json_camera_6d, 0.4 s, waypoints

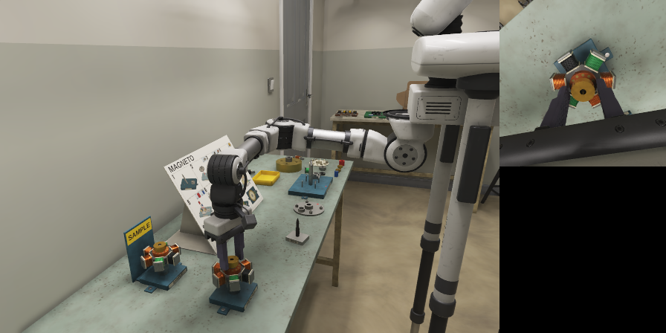R -42 219 771, 5 95 31, -66 27 -70, 40. Base. Camera 551, -4 -95 -31
{"arm": {"position": [-0.042, 0.219, 0.771], "rotation": [0.746, 0.174, -0.643, -0.664, 0.266, -0.698], "gripper": 0.040}, "base": [0.000, 0.000, 0.000]}

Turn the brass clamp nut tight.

{"arm": {"position": [-0.042, 0.219, 0.771], "rotation": [0.995, -0.011, -0.104, -0.095, 0.317, -0.944], "gripper": 0.040}, "base": [0.000, 0.000, 0.000]}
